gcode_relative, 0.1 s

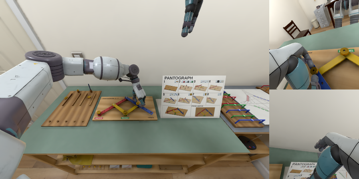R 689 -13 528, 0 0 -100, 99 -11 0, 119, tips 21 -14 152, 30 130 154, 6 130 155. L 658 166 45, -3 0 -100, 55 84 -2, 16, tips 25 -32 134, 26 -82 135, 9 -55 84. Base. Camera 210 30 569, 72 27 -63, 35 -94 0

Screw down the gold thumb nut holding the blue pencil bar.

T2 G91 G1 X-0.3 Y1.2 Z-0.6 A0.3 B0.1 C9.8 S15.5
T2 M100 (middle) 0.0 0.0 1.6
